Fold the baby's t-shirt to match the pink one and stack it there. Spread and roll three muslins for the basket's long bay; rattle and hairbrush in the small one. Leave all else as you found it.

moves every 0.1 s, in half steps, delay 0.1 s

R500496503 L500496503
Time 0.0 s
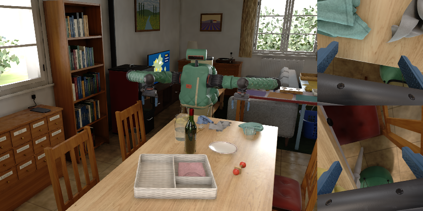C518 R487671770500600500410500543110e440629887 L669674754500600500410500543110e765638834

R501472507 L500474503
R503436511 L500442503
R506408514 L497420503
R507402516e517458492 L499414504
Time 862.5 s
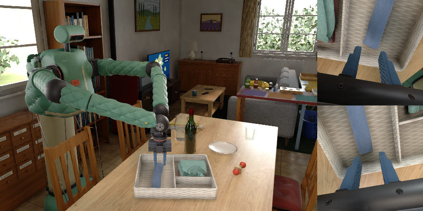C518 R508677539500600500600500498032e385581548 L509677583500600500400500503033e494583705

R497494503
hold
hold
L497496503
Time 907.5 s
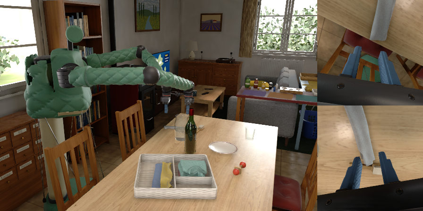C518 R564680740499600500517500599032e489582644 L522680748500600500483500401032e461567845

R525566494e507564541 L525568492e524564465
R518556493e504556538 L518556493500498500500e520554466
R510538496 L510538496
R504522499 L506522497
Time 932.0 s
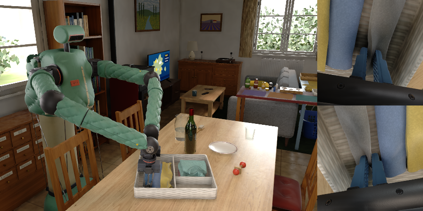C518 R493706541495600501600505498012e380594545 L493706583495600500400495503012e491600700

L500496503500500500494
L500496503500500500494
L499498504500500500508
L497498503
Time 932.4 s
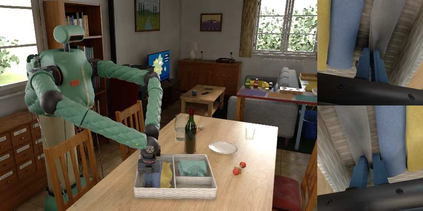C518 R493706541495600501600505498011e380594545 L493706583495600501400495503004e491599700

R499496504497500500504 L499496501500500500503
hold
R497494503500500500500
hold
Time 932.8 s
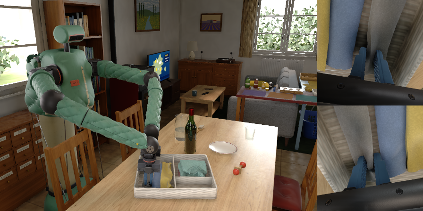C518 R493706541495600500600505498015e380594545 L493706583495600501400495503016e491600700

hold
R500492503 L497492503
R500486503 L499486504
R500482503500500500503e520506511 L500482503
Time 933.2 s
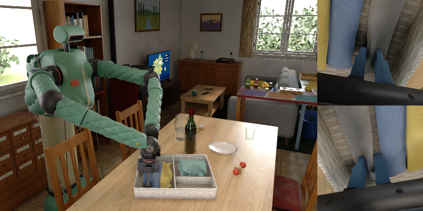C518 R493705541495600501600505498015e380594545 L493705583495600501400495503016e491599700

R499480501 L500480503499500499503
R500480503 L499482501
R499482501500500500503 L500482503500500500505
R500476503499500499500 L500476503
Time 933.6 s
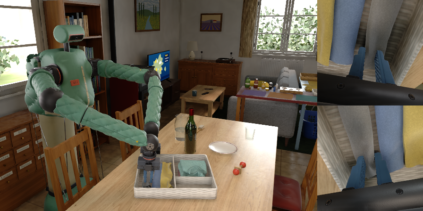C518 R493702541495600501600505498018e380591545 L494702583495600500400495503019e492597701

R500468503499500496503 L500468503500500497503
R500460503 L500462503499500496500
R500458500499500496503 L500460503500500494504e492486486
R503454503e508494506 L500456503
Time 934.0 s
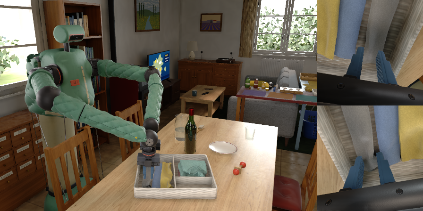C518 R493697541497600500600503498024e378589544 L494697583497600500400497502024e492594702

R500450503500500497504e511488506 L500448503500500497504
R500442503 L501442501
R497442503501500499504 L500444503499500499503
R499442501 L500442503
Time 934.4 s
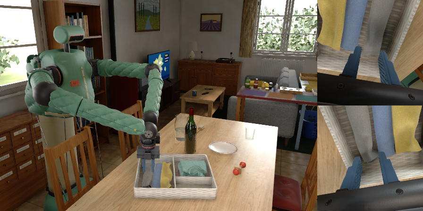C518 R493687541499600500600501498031e375583543 L494687583499600500400499503032e493586703

R499442501e507488504 L499442504e493484490
R499460504499500499500 L497458503501500499500
R500478503
hold
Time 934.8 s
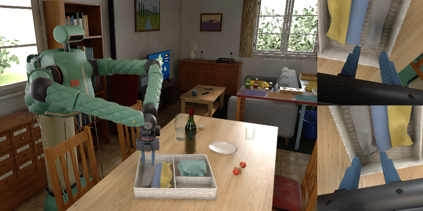C518 R493676541500600500600500498035e372578542 L494676583500600500400500502035e493579704

L501498501
hold
hold
R496494504
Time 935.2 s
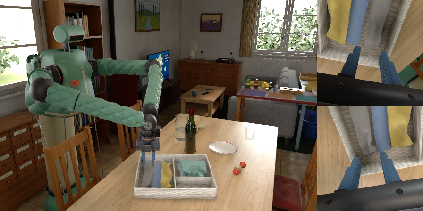C518 R493676541500600500600500498035e372578542 L494676583500600501400500502035e493579704

hold
hold
hold
R510520504500500500491 L513522501500500500492
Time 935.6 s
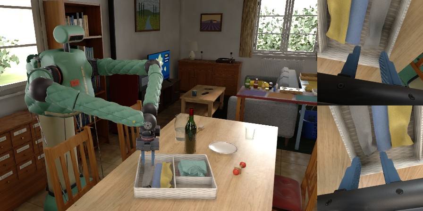C518 R493676541500600500600500498035e372578542 L494676583500600501400500502035e493579704

R520544506500500500482 L525546500500500500483
R525558506e555550524 L531558500
R525556503500500500492e557550525 L533556499499500499492
R525554506e552550527 L530556499
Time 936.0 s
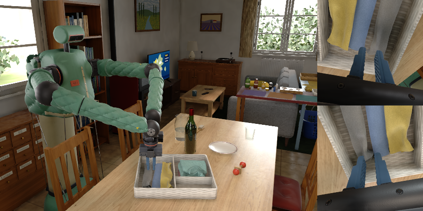C518 R498686541500600500600500498009e377583544 L499686582500600501400500502010e493586702

R523552506499500499492e552552527 L528552500499500499491
R523552506 L527552501
R521552504 L527552501e479564467
R516538504 L517540500e479552470
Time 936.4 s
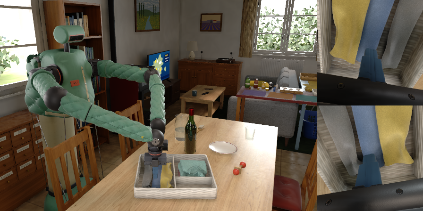C518 R503698542500600500600500498000e384590547 L506698581500600500400500502000e492595700

R506526503 L507524501e482538476
R501518501 L501520504
R500516503 L501516501
R499512504 L500512503
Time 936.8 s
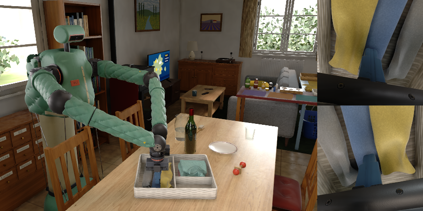C518 R505705542500600500600500498000e388595549 L508705581500600500400500502000e490600699

R500508503 L500508503
R500504503 L500506503
R500504503 L499504501
R503500503 L500500503
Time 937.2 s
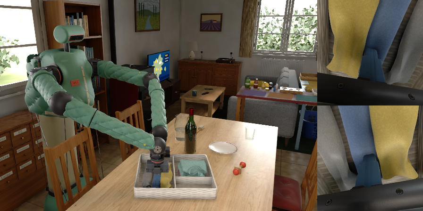C518 R505708542500600500600500498000e389597550 L508707581500600500400500502000e490602698

R506496503 L503498503
R506496503 L506498503
R507496501 L506498503
R507496501 L506496503
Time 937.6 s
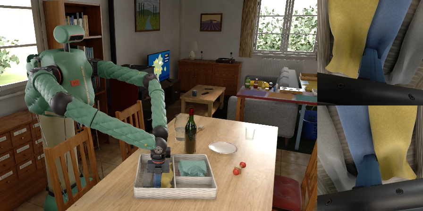C518 R506708542500600500600500498000e390598551 L509708581500600500400500502000e489603698

R507496501 L506496503
R507496501 L506496503
R508496503500500500500 L504496501
R508496503 L504496501
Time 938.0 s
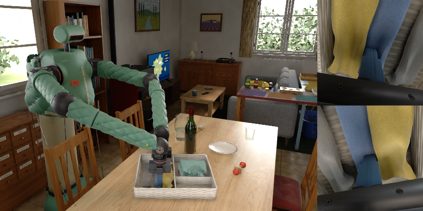C518 R508708542500600500600500498000e391598552 L510708581500600500400500502000e489603698

R507496504 L506496503
R503496503
hold
R499496501
hold
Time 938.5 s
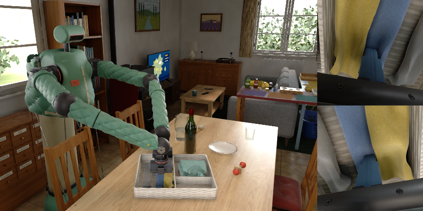C518 R509708542500600500600500498000e393599553 L511708581500600500400500502000e489603698

hold
hold
R500496503
hold
hold
R499498501
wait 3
R501496501
R504496501
R506496503 L500496503
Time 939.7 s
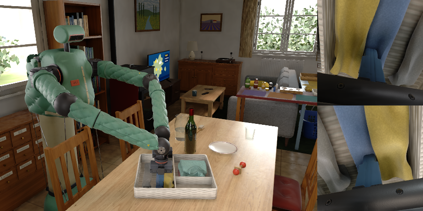C518 R510708542500600500600500498000e393599553 L511708581500600500400500502000e489603698

hold
R501492501 L500492503
R499488501e523512517 L497486503
R497484503 L497484503
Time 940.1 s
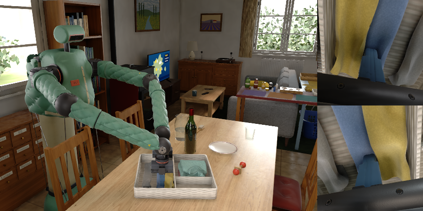C518 R511708542500600500600500498000e394600554 L512708581500600500400500502000e489603698

R496482504 L496484504
R494484503 L494486503
R496482501 L496484501
R494474503 L494474503e489502483
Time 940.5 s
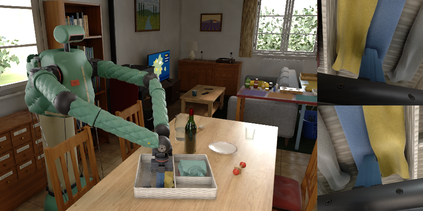C518 R510706542500600500600500498000e393597553 L511705581501600500400501502000e490601698

R492464503 L493464504
R492458503 L492458503
R490456504500500500510 L489458503500500500510
R486446503500500500508e504486501 L486446503500500500508
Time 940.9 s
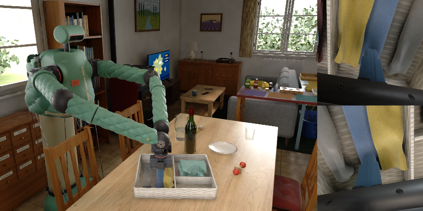C518 R509700542500600500600500498000e390593551 L510700581501600500400501502000e491597699

R482432501500500500513 L483432503500500500513
R480424503 L479426504e497476492
R477426503500500500508 L479426504501500501512
R477426503 L480426503e493478490
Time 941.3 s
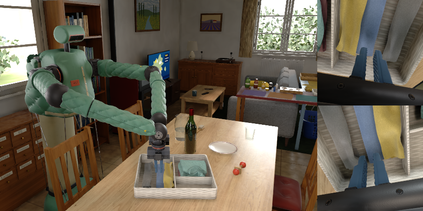C518 R506687542501600500600499498013e385585548 L506686581501600500400501503013e492589702

R480432503 L480432503e492476489
R489456503 L489456503e492494489
Le492514486
R500496503
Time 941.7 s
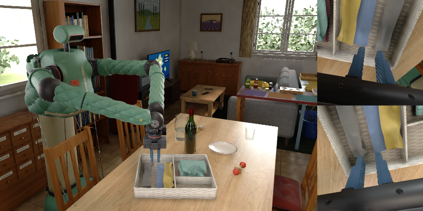C518 R502674542501600500600499498020e379579545 L503673581500600501400500503020e493580703

R501496501
hold
hold
hold
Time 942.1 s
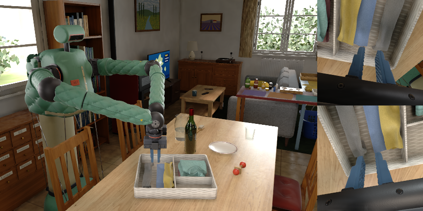C518 R502674542501600500600499498020e380578545 L503674581500600501400500502020e493580703

R497494503 L497494503
hold
hold
hold
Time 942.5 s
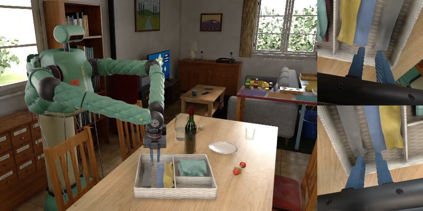C518 R502674542501600500600499498020e379578545 L503673581500600501400500502020e493580703

R500494506 L494492508
R501492507 L489486517
R506490508500502500500 L483478528497502500500
R508488508499504499503 L475470540497504500500
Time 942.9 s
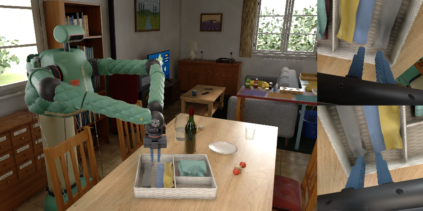C518 R502673543501600500600499498020e380578545 L501672583500600501400500503020e494579705

R513486513499504499500 L467460552500506500500e513480530
R516484513499504496504 L459454564501506501503e514472537
R517482514499504496500 L455450574501506501500e517470548
R518480516499506496500 L453450578500508500500e517468554
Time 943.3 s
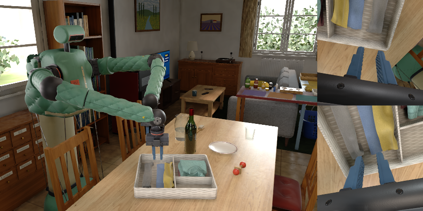C518 R505671544502600500600498495024e381578546 L495665593500600500400500506023e498571715

R520482517499506496500 L455450579500508500500
R520482514500506494503 L458450582501508501500
R520482514501506496500e533508518 L459454583501508501500
R520482514500506497500 L460456585501508501500
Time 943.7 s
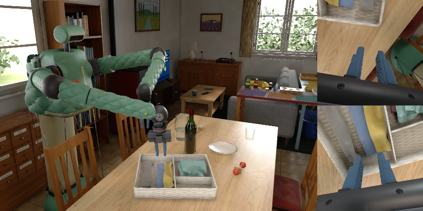C518 R510668547506600499599494490027e383576548 L485654611501600500401501513023e502562730

R520480517499504496500 L462458586501508501500e510478561
R518482516499504496500 L463460585501506501503e507478561
R518482516499506496500 L465462586501506501500e507482564
R518482516499506496504 L465462589501508501500e507486569
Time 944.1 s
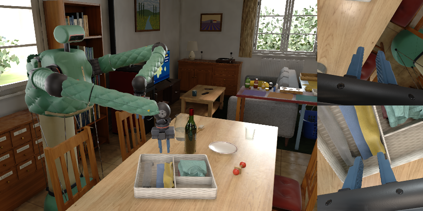C518 R515664550508600499599491487027e386574549 L477646629500600500402500518023e504554746

R518480516499506496500 L469466590500508500500e506490571
R521480516500506494500 L469466593500508500500e504492575
R521480516500506494500 L472468593501508501500e503494574
R518482516499506496503 L474470593501508501500e500496576
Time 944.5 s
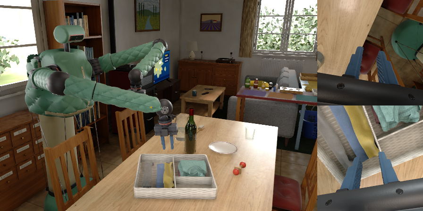C518 R519661553512599498598488482031e388573551 L470639648501600499403501523026e504548763

R518482516499504496500 L476472598501508501500e497498582
R518482516499504496500 L477472599501508501503
R520482514499506496500 L480474596501506501500
R518484516500506497500 L483478591500506500500
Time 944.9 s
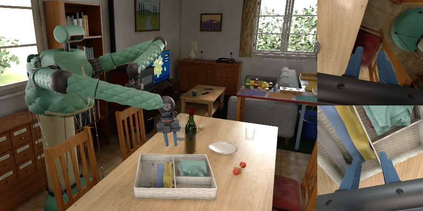C518 R523658556515599497596485479034e391572553 L466634669500600500404500529029e503546782

R514486511500504497500 L487484575501506499500e490506566
R510488507500502497500 L489488557503504500500e493504549
R506492503500502497500 L490490538501502501500e494506531
R501494501 L493492524501502501500
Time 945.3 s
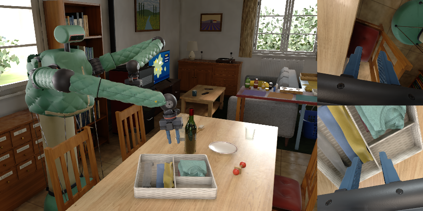C518 R527655558517599496596483476034e393571554 L463631684500600500405500532029e500546799

R499496501
hold
hold
hold
hold
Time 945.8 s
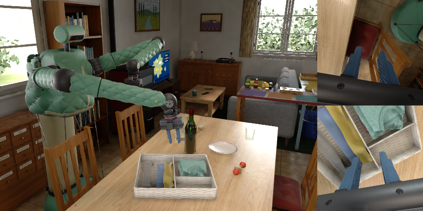C518 R527655558517598496595483476034e393571555 L463630685500600500406500533029e500546802

hold
R496498499 L497498500
hold
L499500499
hold
L497498500
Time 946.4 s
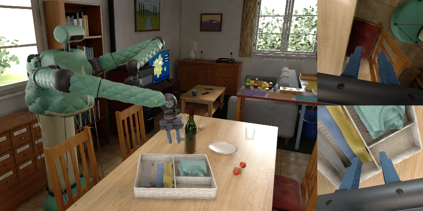C518 R527656558517598496595483476034e393571555 L463631685500600500406500533029e500546802

hold
R496498499
R493498496 B500500501
R490496493500502500500 B500500503
R489496492 B500500504
